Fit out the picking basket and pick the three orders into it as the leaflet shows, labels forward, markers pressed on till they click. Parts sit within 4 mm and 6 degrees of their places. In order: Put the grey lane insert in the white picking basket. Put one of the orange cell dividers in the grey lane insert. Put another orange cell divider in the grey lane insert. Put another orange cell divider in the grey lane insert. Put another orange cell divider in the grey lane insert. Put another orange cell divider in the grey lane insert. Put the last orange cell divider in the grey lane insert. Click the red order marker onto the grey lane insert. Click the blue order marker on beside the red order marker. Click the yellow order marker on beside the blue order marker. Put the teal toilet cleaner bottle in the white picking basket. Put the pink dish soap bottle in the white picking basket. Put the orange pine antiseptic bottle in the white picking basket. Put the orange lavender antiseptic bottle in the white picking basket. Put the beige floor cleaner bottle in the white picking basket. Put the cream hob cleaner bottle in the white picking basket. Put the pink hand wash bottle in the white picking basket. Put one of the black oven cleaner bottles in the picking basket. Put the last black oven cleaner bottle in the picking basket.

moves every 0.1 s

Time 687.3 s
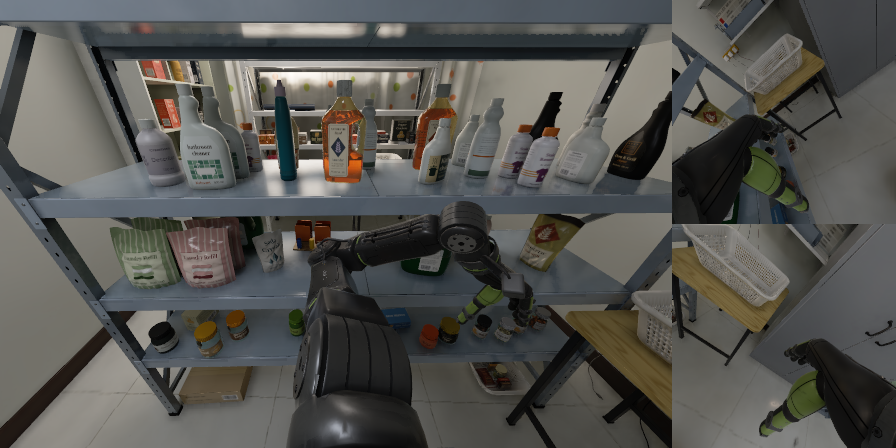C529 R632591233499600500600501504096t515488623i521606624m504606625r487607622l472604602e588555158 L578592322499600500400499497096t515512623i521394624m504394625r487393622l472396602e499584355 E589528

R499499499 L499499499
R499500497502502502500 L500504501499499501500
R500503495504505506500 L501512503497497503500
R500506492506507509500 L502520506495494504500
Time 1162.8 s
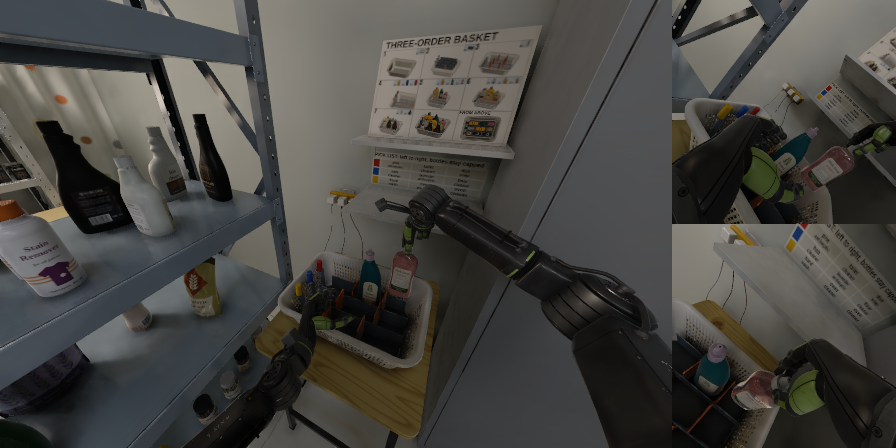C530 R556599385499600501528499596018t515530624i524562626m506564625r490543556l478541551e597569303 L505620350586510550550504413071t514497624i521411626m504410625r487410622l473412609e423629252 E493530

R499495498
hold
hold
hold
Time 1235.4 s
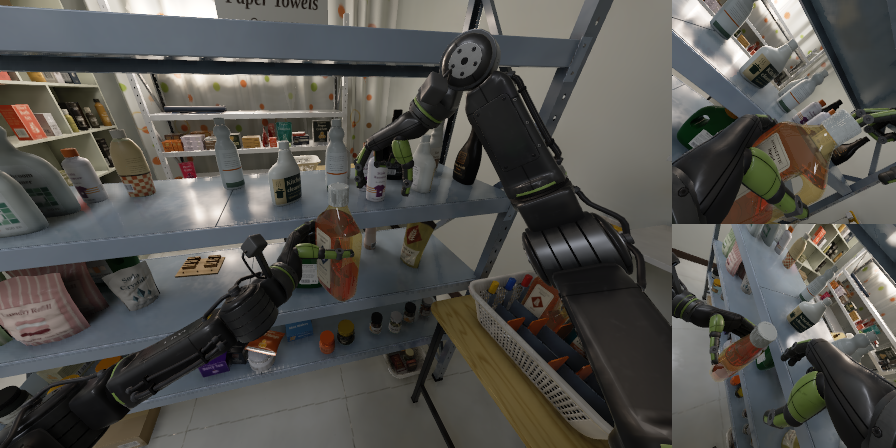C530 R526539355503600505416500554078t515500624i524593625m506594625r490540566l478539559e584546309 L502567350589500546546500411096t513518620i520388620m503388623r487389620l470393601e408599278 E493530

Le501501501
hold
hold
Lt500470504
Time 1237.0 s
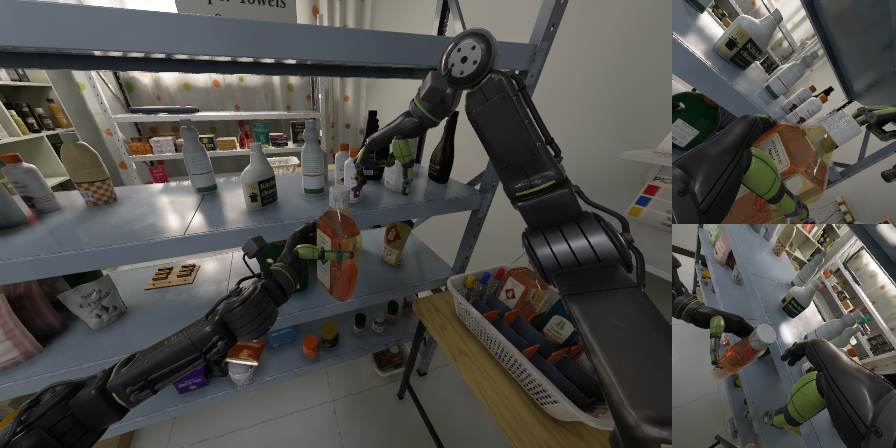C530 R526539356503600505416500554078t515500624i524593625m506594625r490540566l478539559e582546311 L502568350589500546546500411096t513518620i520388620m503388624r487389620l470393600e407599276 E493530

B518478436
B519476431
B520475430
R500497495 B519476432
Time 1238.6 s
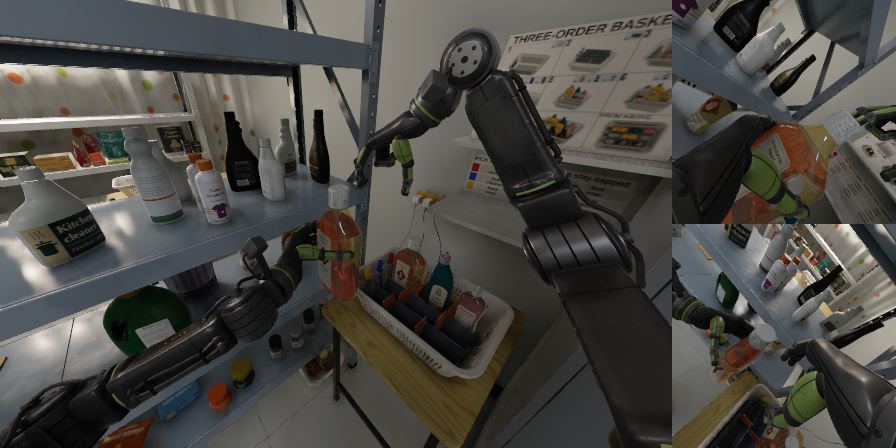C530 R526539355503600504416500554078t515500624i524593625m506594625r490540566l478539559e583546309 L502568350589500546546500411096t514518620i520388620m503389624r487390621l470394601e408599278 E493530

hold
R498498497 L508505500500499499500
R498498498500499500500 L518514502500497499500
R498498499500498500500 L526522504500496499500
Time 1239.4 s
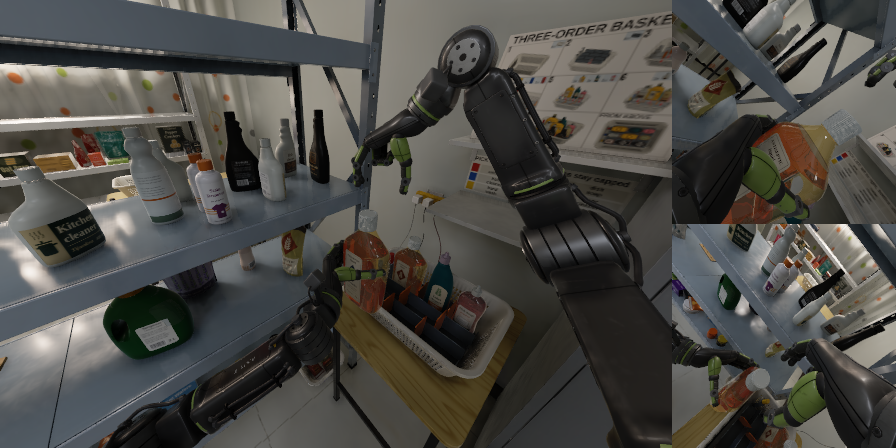C530 R525538355503600505414500552078t515500624i524593625m506594625r490540566l478539559e582546310 L520585354584498555555499416096t514518620i520388620m503389624r487390621l470394601e430615276 E493530

L516512501500497499500
L508505500
hold
L498497498
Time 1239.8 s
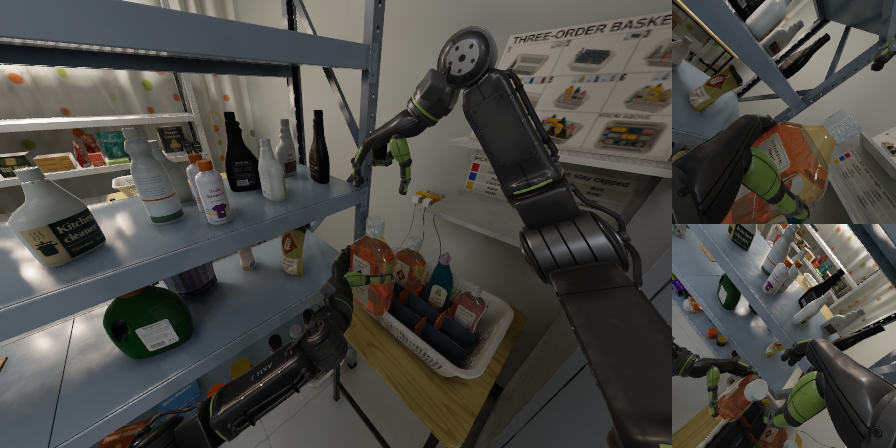C530 R525539355503600505414500552078t515500624i524593625m506594625r490540566l478539559e582546310 L523588355583498556556498417096t514518620i520388620m503389624r487390621l470394601e436618274 E493530

L498497498
hold
hold
R500510497t500506500i500494500m500495500
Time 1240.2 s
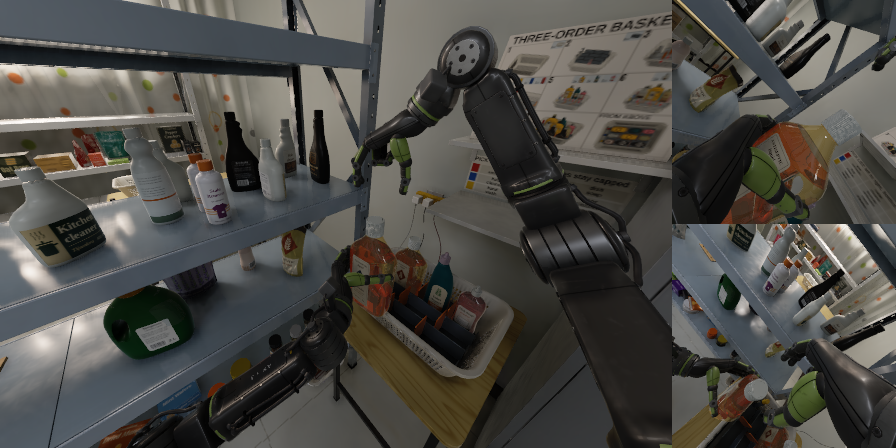C530 R525539355502600505414500552078t515500624i524593625m506593625r490540566l478539559e582546310 L523588355583498556556498417096t514518620i520388620m503389624r487390621l470394601e436618274 E493530

R499522497
R499530498t500506500i500495500m500495500 L498497498501500501500
R499532498t500504500 Lt499470504m502519503r501516504l501503502
R499529498t501512500i499494500m500494500r500500498l500500499
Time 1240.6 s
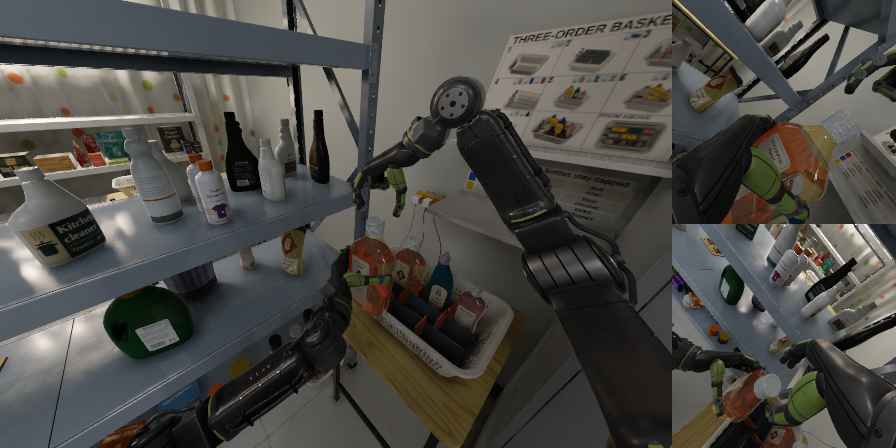C530 R525553355503600505414500552065t515508624i524587625m506588625r490540566l478539559e587555309 L523588355583498556556499417096t514518620i520388620m503389624r487390621l471394601e436618274 E493530

R499525498t500504500i500497500m500498500r500500501l501500500 L499496498500500500500
R499521498t500498500i500501500r500500501
R499517498i500503500l500500501
R499509499i500502500
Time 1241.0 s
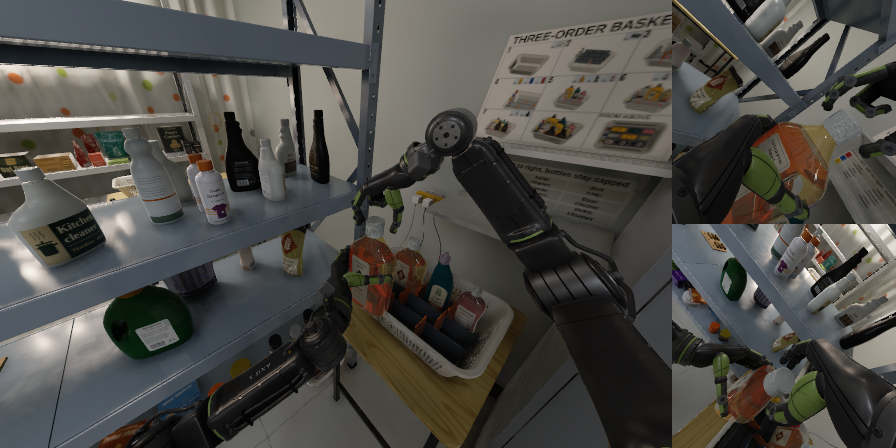C530 R525562355503600505414500552063t515508624i524586625m506586625r490540566l479539559e590562308 L523588355583499556556499417096t514518620i520388620m503389624r487390621l471394601e436618274 E493530

R499503498
R499499498
hold
hold
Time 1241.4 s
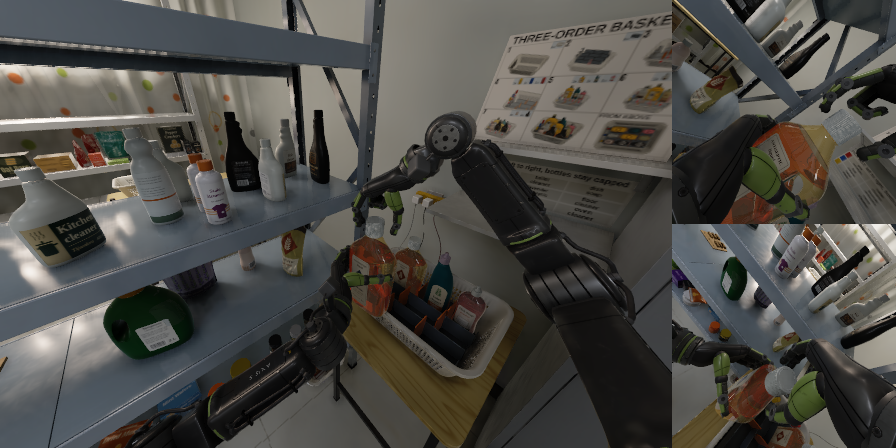C530 R525562355503600505414500552064t515508624i524586625m506586625r490540566l478539560e590563308 L523588355583499556556499417096t514518620i520388620m503389624r487390621l471394601e436618274 E493530

hold
hold
R498498498
hold
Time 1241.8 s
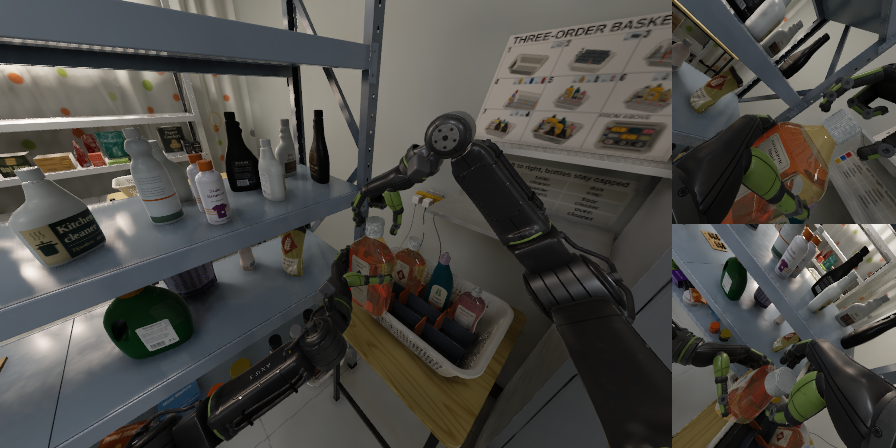C530 R525562355502600505414500552064t515508624i524586625m506586625r490540566l478539560e590563308 L523588355583499556556499417096t514518620i520388620m503389624r487390621l471394601e436618274 E493530

R499498498500501499500
R499498498
R499498498500500500500
Rt500512500i500488500m500488500
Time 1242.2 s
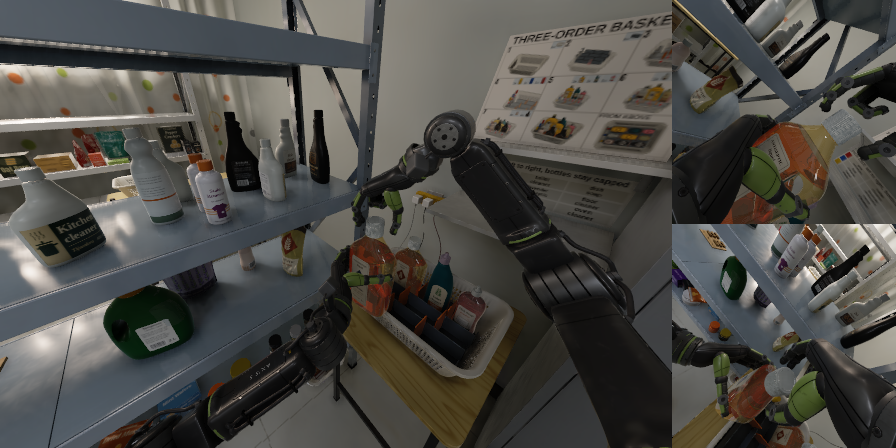C530 R525562355503600504415500552063t515508624i524586625m506586625r490540566l478539560e590562308 L523588355583499556556499417096t514518620i520388620m503389624r487390621l471394601e436618274 E493530

hold
Rt500512500i500488500m500488500
Rt500510500i500488500m500488500
Rt500509500i500493500m500499500
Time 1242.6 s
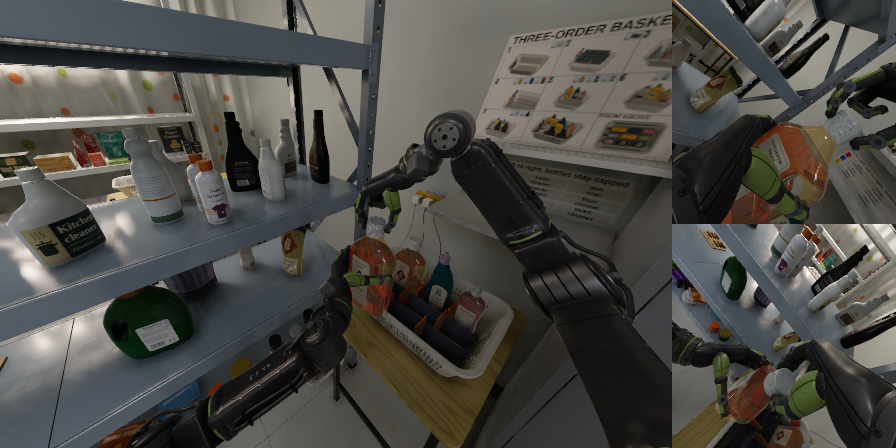C530 R525562355503600504415500552035t515522625i524571626m506571626r490540566l478539560e590562308 L523588355583499556556499417096t512519620i520389620m503389624r487390621l471394601e436618274 E493530

Rt500499500i500499500m500500499 Lt501470504l499503502
Rt501509498i499496499m500496498r500500498l501500499
Rt502519494i498490497m500489496r500500497l501500497
Rm500489497 Lm501519502l500504503
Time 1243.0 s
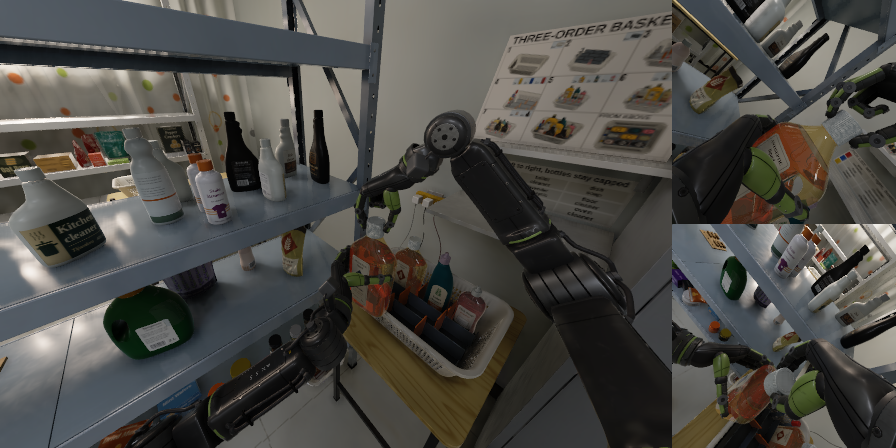C530 R525562355503600504415500552033t515524624i524571625m506572625r490540564l479539558e590562308 L523588355583499556556499417096t513519620i520389620m503389624r487390621l470394601e436618274 E493530

Rt501519495i499487497m500487497r500500497l501500497
Rr500500497l501500497
hold
Rt501521494m500488496r500500497l500500498
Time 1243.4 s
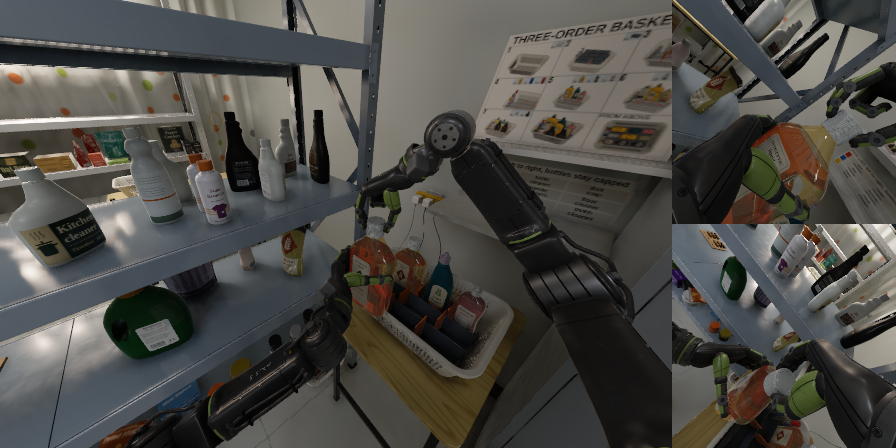C530 R525562355503600504415500552032t515523624i524570625m506571625r490540561l479539555e590562308 L523588355583499556556500417096t513519620i520389620m503390624r487391621l470395602e436618274 E493530

Rt502524493i498486497m500487496l500500498
Rt502527492i498485496m500485495r500501497l500500498
Rt502528491i497484496l500501498
hold
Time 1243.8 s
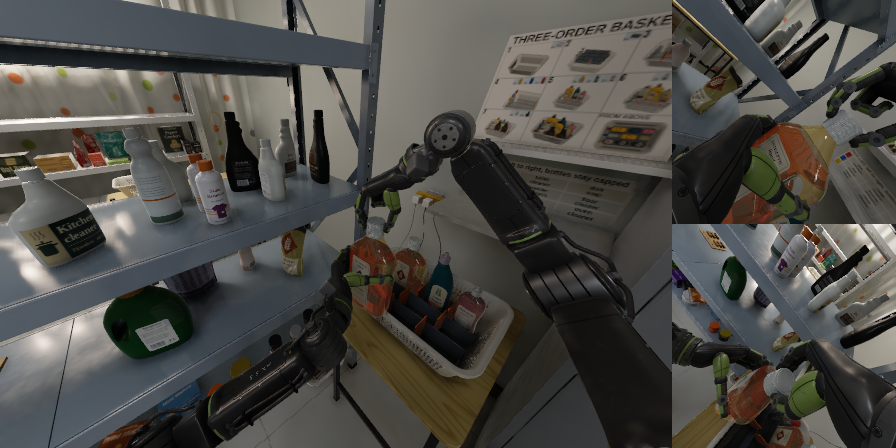C530 R525562355503600504415500552032t515524624i524570626m506570625r491541558l479540552e590562308 L523588355583499556556500417096t513519620i520389620m503390624r487391621l470395602e436618274 E493530

Rr499501499 L498498499t500485504i501508503m501509502r501507502l500501501
Lt500499500i500499500m500500501r500500501l500499500
Ri498484495r499501499l500501499 Lt500502499i500498499m500498499r500498499l500498499
Lt501505497i500496497m500496497r500496497l500497498
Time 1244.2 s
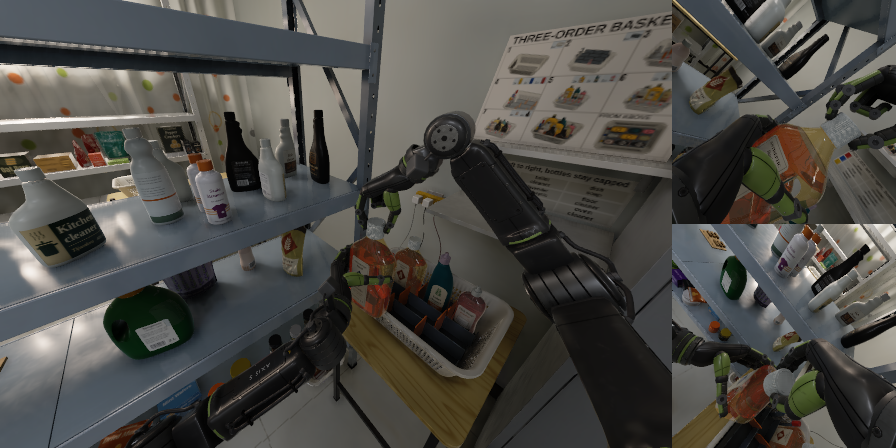C530 R525563355503600504415500552032t515523624i524570626m506570626r490542557l478541551e590563308 L523588355583498556556500417096t511522619i520387620m503388624r486389621l470394601e436618274 E493530

Lt503507496i500489492m501488491r501489492l500490492
Rt502529490m499485494r500502499l500501500 Lt505514488i501485488m501486488r501481486l499483484
Lt503512488i501488491m501490491r501486489
R498494498 Lt500506493i501494496m501493493r500492493
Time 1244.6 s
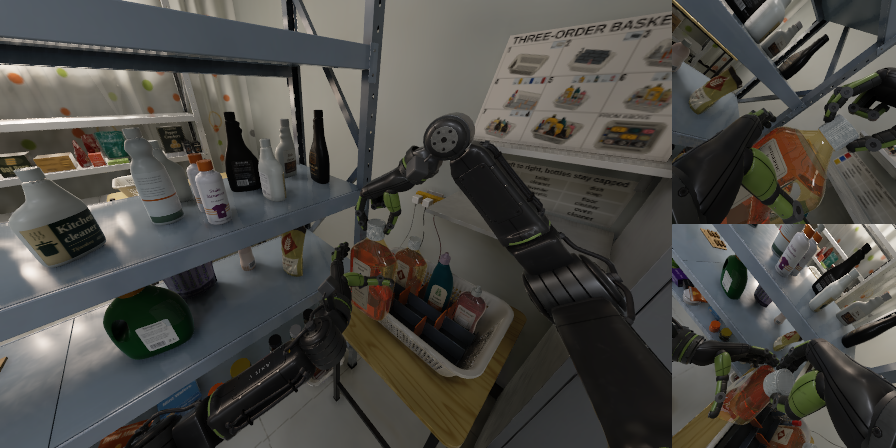C530 R525563355503600504415501552032t515523624i524570626m506570626r490543556l478542551e590563308 L522588355583498556556499417096t516536607i521373608m504375612r487372608l469378587e436618274 E493530

Lt499500499m500496497l500497496
hold
L497499496t500499501
L492499492
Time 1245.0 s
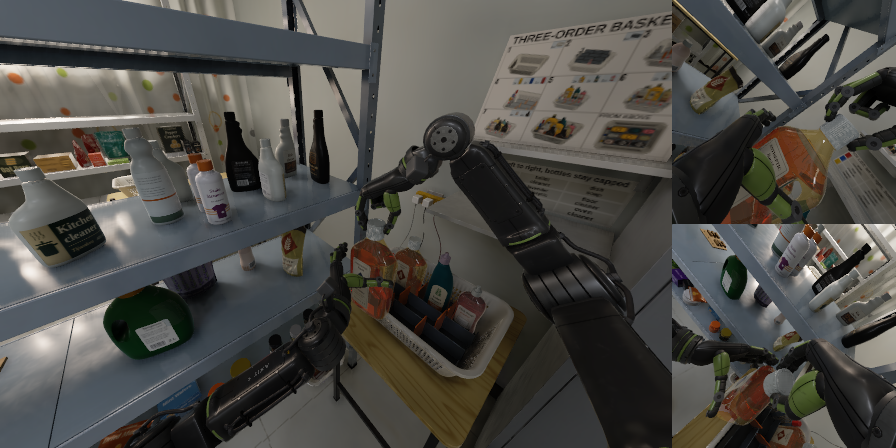C530 R525563355503600504415500552032t515523624i524570626m506570626r490543556l478542551e590563308 L522588354583499556556499417096t515535608i521372609m504371610r487370606l470378587e435618274 E493530

R500495499 L486499489
R503496500 L482499487e482501494
R508497502 L480498486e480500493
R514498505500501500500 L480498486e481501491
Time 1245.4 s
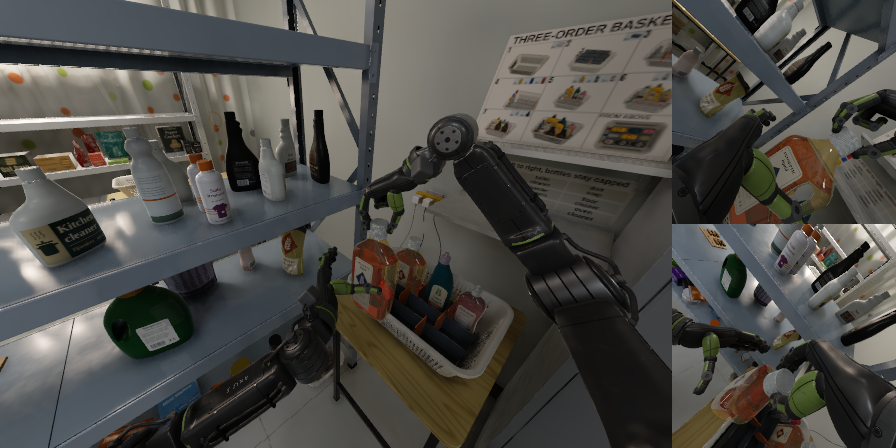C530 R528563357503600504415500552032t515523624i524570626m506570626r490543556l478542551e591563307 L514588349582499557557499418096t515535608i521372609m504371610r487370606l470378588e428619271 E493530

R520499508 L480500486e481501490
R525501510500501500500 L480501486500500501500
R530502513500502500500 L480501489500499502500
R536503516501502500500 L480503492500499502500
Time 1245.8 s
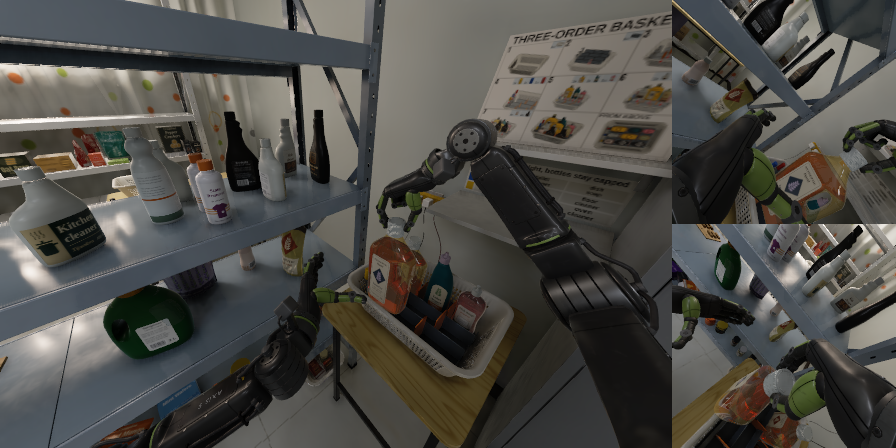C530 R540566363503600504416500554032t515523624i524570626m506570626r490543556l478542551e595564305 L506589344582501557557500418096t515535608i521372609m504371610r487370606l470378588e420619266 E493530

R540504517501502500500 L482505495500500503500
R540505517500502500500 L486504497500500503500
R539507517500502499500 L490503498500499502500e491495499
R538509516 Le495496501
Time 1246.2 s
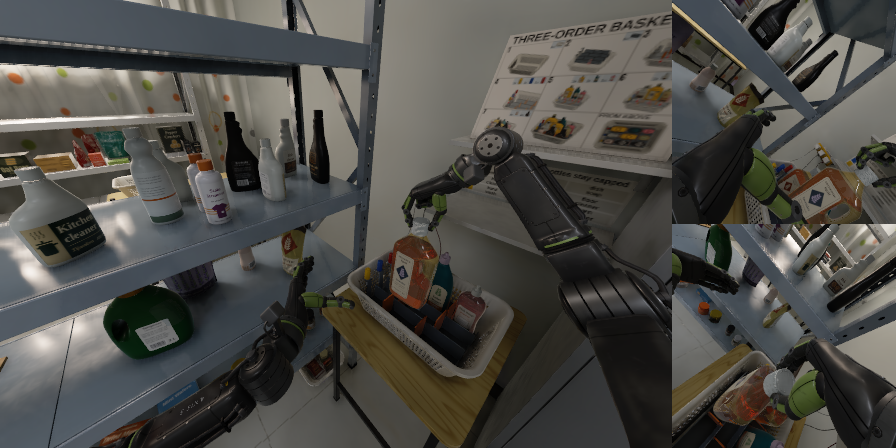C530 R558571371503600504418501557032t515524624i524570626m506570626r490543556l478542551e600565302 L501591344582504558558502418096t515535608i521372609m504371610r487370606l470378588e414618263 E493530

R535510515501501500500
R531512515
R525512513501501500500 L499498498
R520511511
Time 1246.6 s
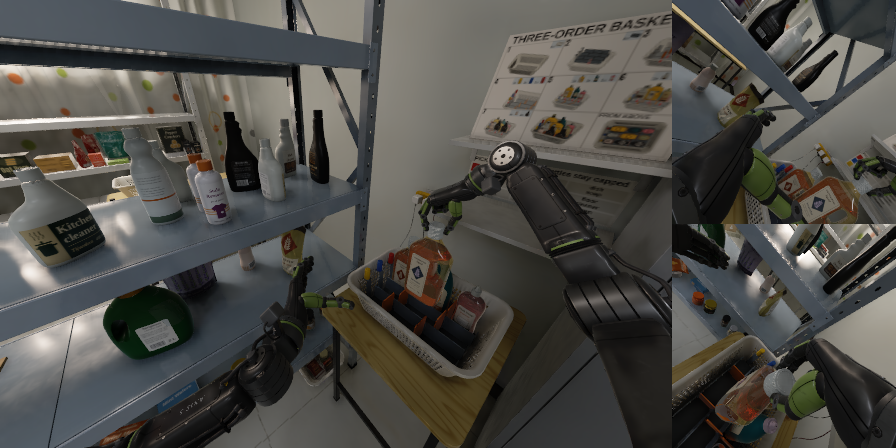C530 R572578379503600504418500558032t515524624i524570626m506570626r490543556l478542551e601566301 L500591344582504558558502418096t515535608i521372609m504371610r487370606l470378588e413618263 E493530

R514508508
R510506505
R507504503
R504502502
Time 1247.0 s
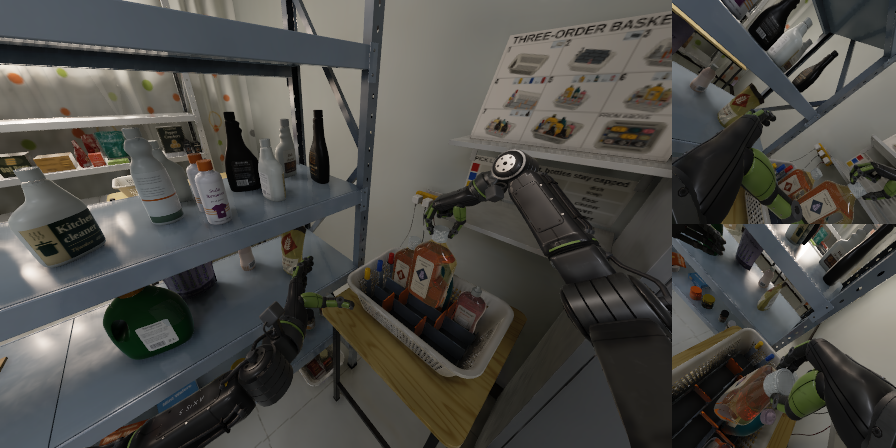C530 R576583382503600504418500558032t515524624i524570626m506570626r490543556l478542551e601566301 L500591344581504558558502418096t515535608i521372609m504371610r487370606l470378588e413618263 E493530

R501499501
hold
hold
hold
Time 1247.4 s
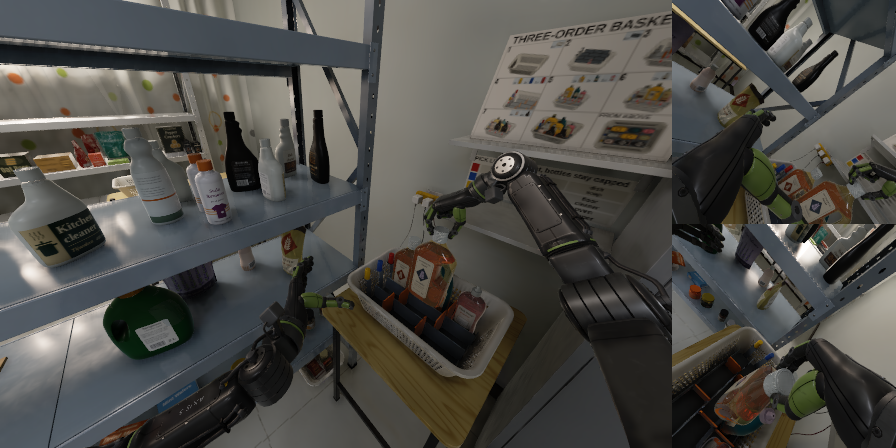C530 R577584383503600504418500558032t515524624i524570626m506570626r490543556l478542551e601566301 L500591344581504558558502418096t515535608i521372609m504371610r487370606l470378588e413618263 E493530

R499494497
R499496497
R498498497
R498501498
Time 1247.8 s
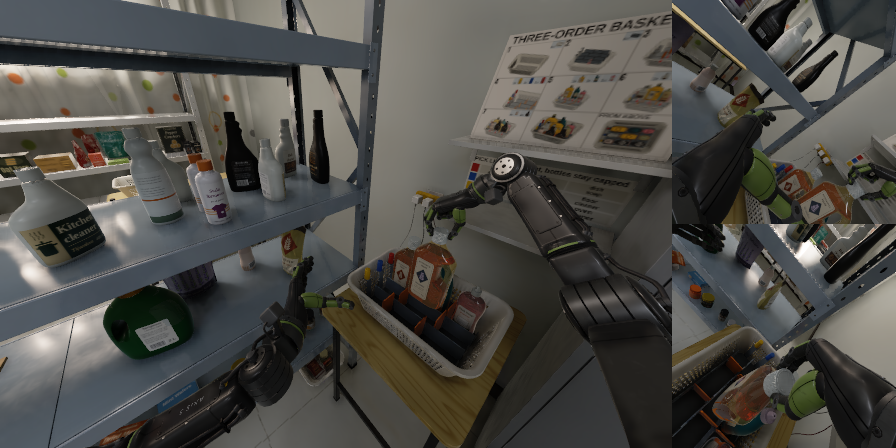C530 R577585382503600504418500558032t515524624i524570626m506570626r490543556l478542551e601567301 L500591344582504558558502418096t515535608i521372609m504371610r487370606l470378588e413618263 E493530

R498503498
R498507497
R498511497
R499515498
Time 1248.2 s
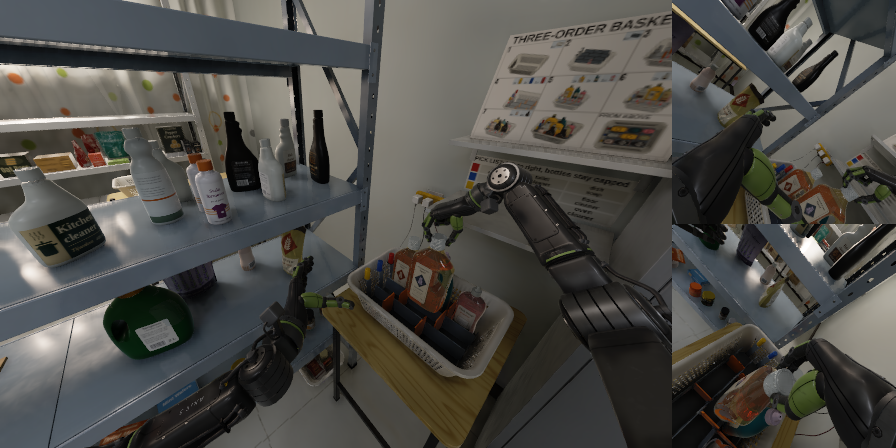C530 R576591382503600504418500558032t515524624i524570626m506570626r490543556l478542551e602570300 L500591344582504558558502418096t515535608i521372609m504371610r487370606l470378588e413618263 E493530

R499518497e504506497
R499520497e503509496
R499520497e501511497
R499519498
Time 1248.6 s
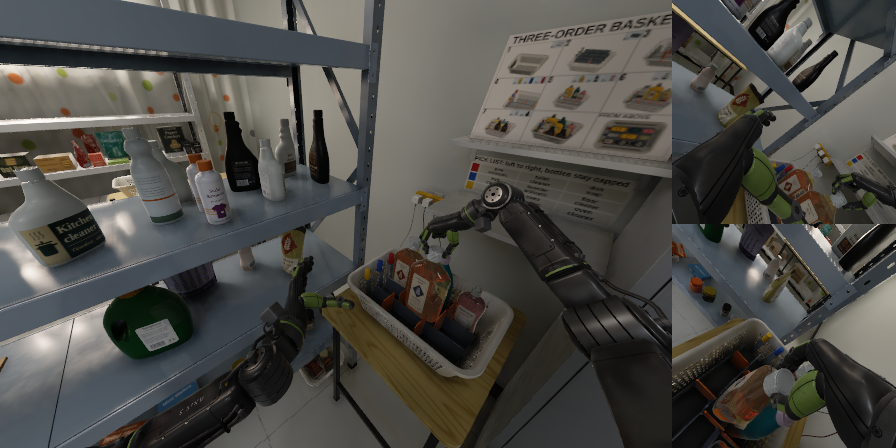C530 R576602382503600504418500558032t515524624i524570626m506570626r490543556l478542551e603575298 L500591344582504558558502418096t515535608i521372609m504371610r487370606l470378588e413618263 E493530

R500517498
R499512498
R499509497
R499505497
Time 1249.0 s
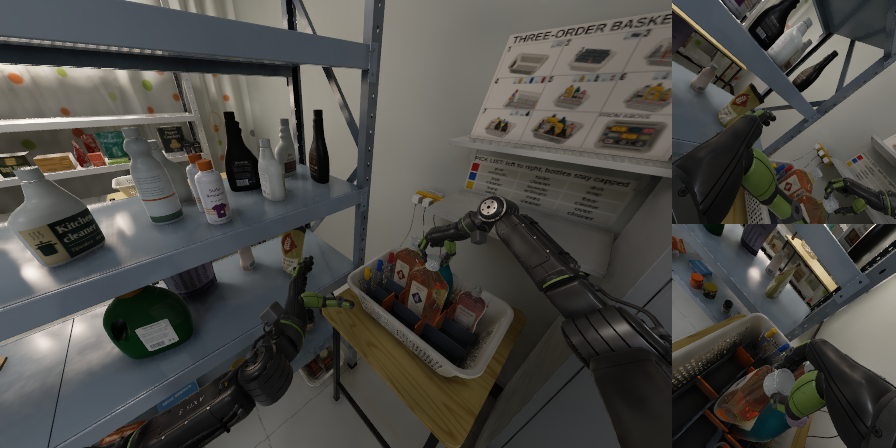C530 R577609382503600504418500558032t515524624i524570626m506570626r490543556l478542551e604578296 L500591344582504558558502418096t515535608i521372609m504371610r487370606l470378588e413618263 E493530

R500502497
R499498498
hold
hold
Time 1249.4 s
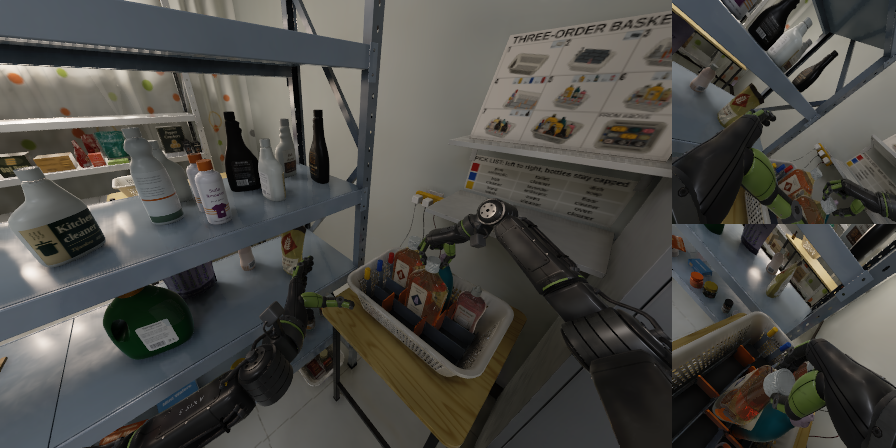C530 R577610382503600504418500558032t515524624i524570626m506570626r490543556l478542551e604579296 L500591344582504558558502418096t515535608i521372609m504371610r487370606l470378588e413618263 E493530

R499495498
hold
R499495498
R498496499
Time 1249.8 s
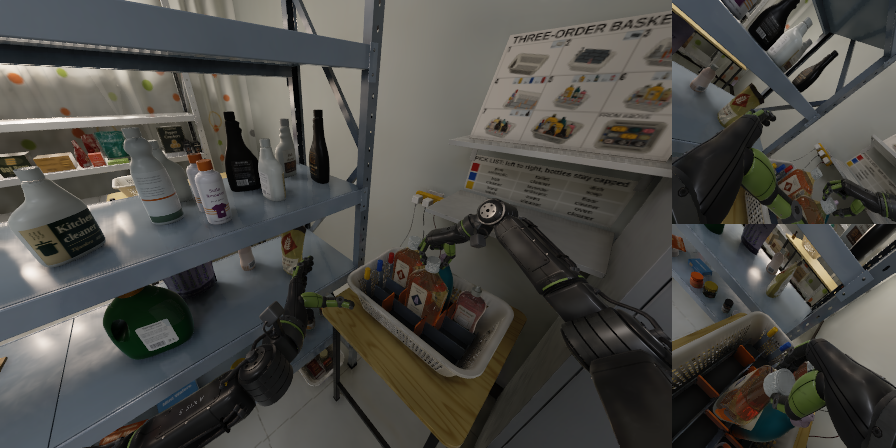C530 R577611382503600504418500558032t515524624i524570626m506570626r490543556l478542551e604579296 L500591344581504558558502418096t515535608i521372609m504371610r487370606l470378588e413618263 E493530

R498497499
R497498499
R498499499
R499500499
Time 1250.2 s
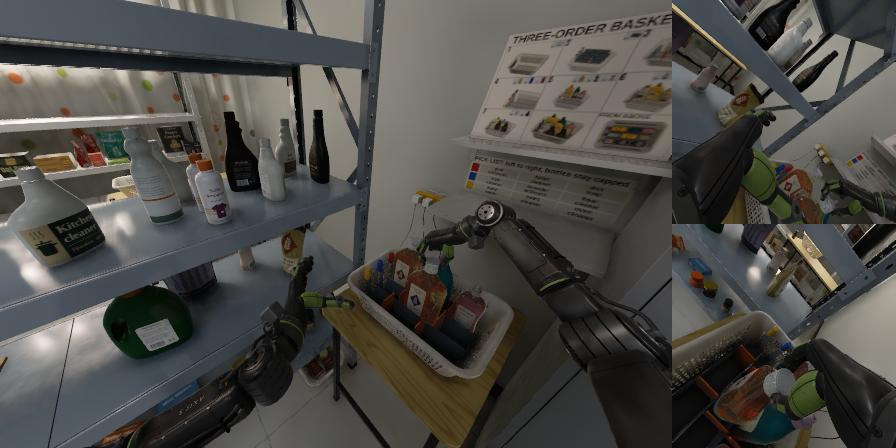C530 R576612382503600504418500558032t515523624i524569626m506570626r490543556l478542551e604580296 L500591344581504558558502418096t515535608i521372609m504371610r487370606l470378588e413618263 E493530

R499500498
R498500498
R499501499
hold
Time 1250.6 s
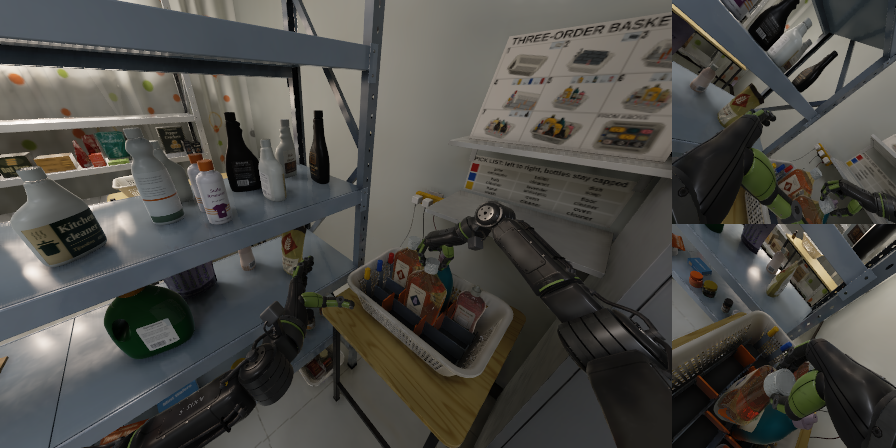C530 R577612383503600505418499558031t515523624i524569625m506570625r490543556l478542551e603580297 L501591344582504558558502418096t515535608i521372609m504371610r487370606l470378588e413618264 E493530

hold
hold
Rt501515497i499492498m500493498
Rt500501500i500500501m500500501
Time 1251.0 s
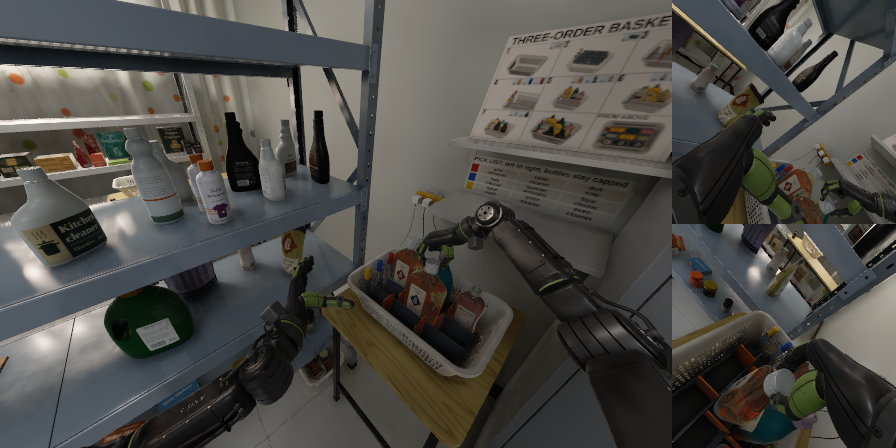C530 R577612383503600505418500558032t515522624i524569625m506570625r490543556l478542551e603580297 L501591344582504558558502418096t515535608i521372609m504371610r487370606l470378588e413618264 E493530

Rt500498500i500502500m500502500
Rt500497500i500504500m500504500
Rt500491499i500511499m500511499r500499502l500499501
Rt500489500i500512500m500511500r500498506l501498505
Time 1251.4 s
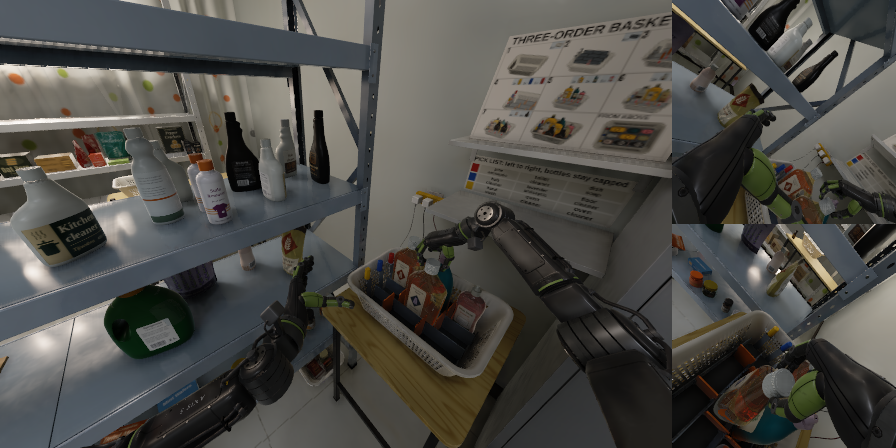C530 R577613383503600505418500558047t515515624i524577625m506577625r490543557l478541552e603580297 L501591344581504558558502418096t515535608i521372609m504371610r487370606l470378588e413618264 E493530

Rt500491500r500499504l500499503
Rt500497500i500503500m501503500r500497504l501499505
Rt500501500r500498504l501499504
R499498498r500499505
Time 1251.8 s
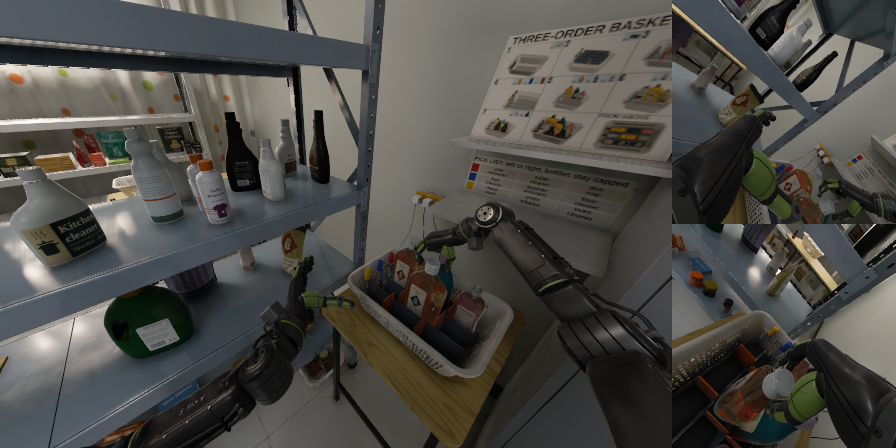C530 R577613383503600505418500558057t515510624i524582625m506582625r490540563l479539558e603580297 L501591344582504558558502418096t515535608i521372609m504371610r487370606l470378588e413618264 E493530

R499492498l500499502
R499480499l500500501
R499472499l500500501
R498471498
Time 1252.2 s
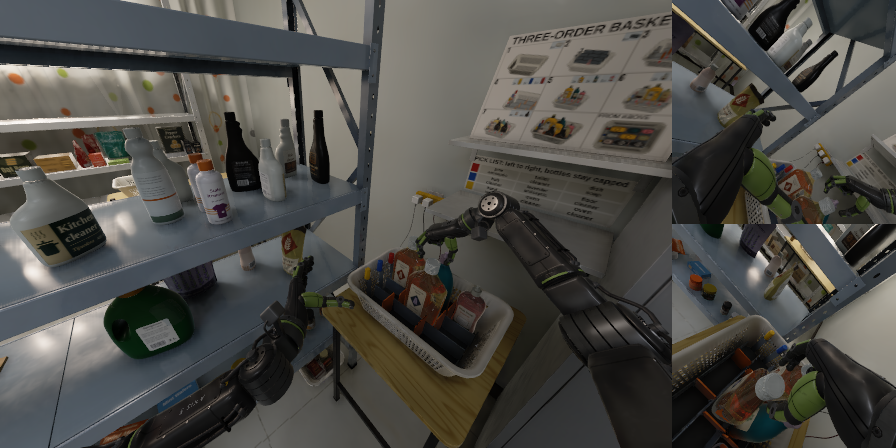C530 R576604383503600505418500558057t515511624i524582625m507582625r490540566l478539559e603578298 L501591344581504558558502418096t515535608i521372609m504371610r487370606l470378588e413618264 E493530

R499478498
hold
R499497499
hold
hold
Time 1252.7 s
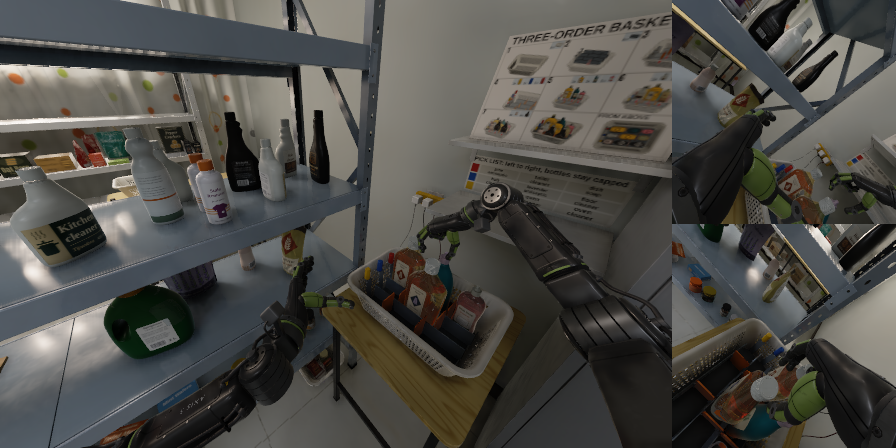C530 R576601383503600504418500558057t515511624i524582625m507582625r490540566l478539560e603575298 L501591344581504558558502418096t515535608i521372609m504371610r487370606l470378588e413618264 E493530

hold
R493496489499500501500 L492503498500497500500
R486496479497500501500 L485507498499493500500
R479503470494500501500 L479510497499490500500
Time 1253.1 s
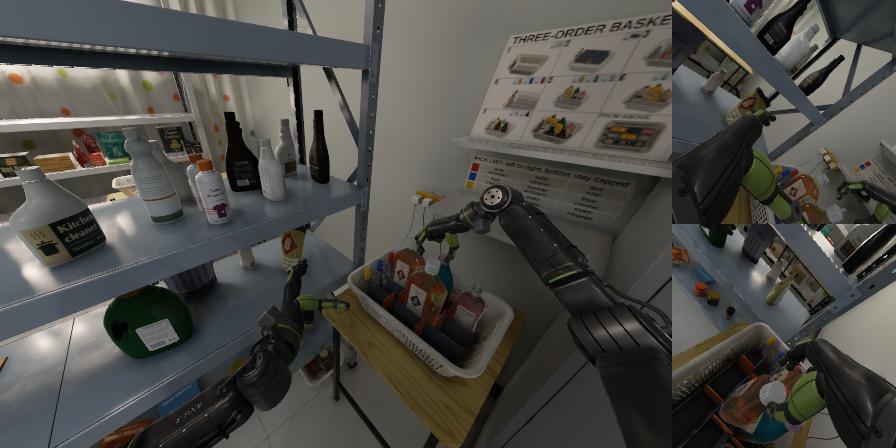C530 R572600377502600501418501558057t515511624i524582625m507582625r490540566l478539560e605577296 L496594344577504563563501423096t515535608i521372609m504371610r487370606l470378588e413619262 E493530

R474511463492500502500e512511486 L476512496499488500500
R472515460492500503500e514511483 L474514497498487500500
R471516459492500503500 L474514497498487501500
R471516459492500502500 L474514497499486501500e501507487
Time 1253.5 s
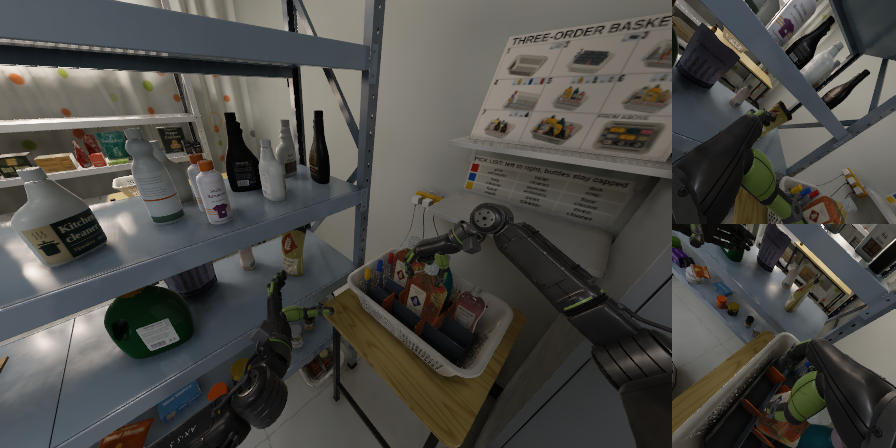C530 R560608359499599489418505557057t515511624i524582625m507582625r490540566l478539560e611582289 L484600344563507577577501437096t515535608i521372609m504371610r487370606l470378588e413623255 E493530

R471516459491500502500 L473514497499486500500e501507488
R472516459491499503500 L473513496498486500500e501507488
R471516459492499503500 L473512494498486500500e502506488
R471516460492500502500 L473511492499487500500e502506487
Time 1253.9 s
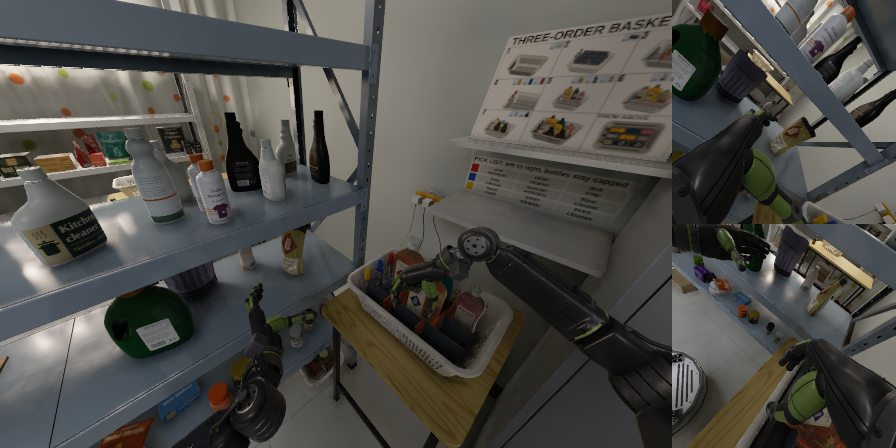C530 R548615341496597477418509556057t515511624i524582625m507582625r490540566l478539560e614586284 L472606342546509588589499454096t515535608i521372609m504371610r487370606l470378588e414626249 E493530

R472517459492500502500 L472511491499487500500e501506487
R472517459492500502500 L472510489498486500500e501505488
R473519459492501502500 L472509487498486500500e501504488
R477523460492503502500 L473508486498486500500e501503487
